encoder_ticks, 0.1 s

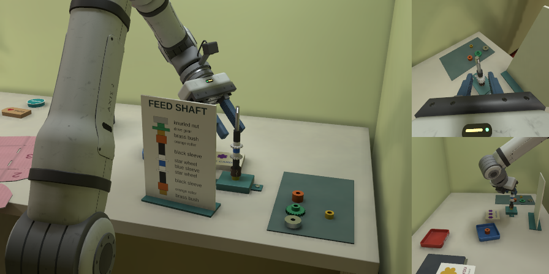R joints -21 26 99 -38 90 -41, 517 25 123, -20 -74 -64, -96 26 -1, 36. Torso joints 357. Camera -267 -440 483, 77 51 -38, 56 -83 0
1812,2348,3171,1612,3068,1580,36,357

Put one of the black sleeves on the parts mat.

1825,2341,3185,1605,3061,1572,9,357
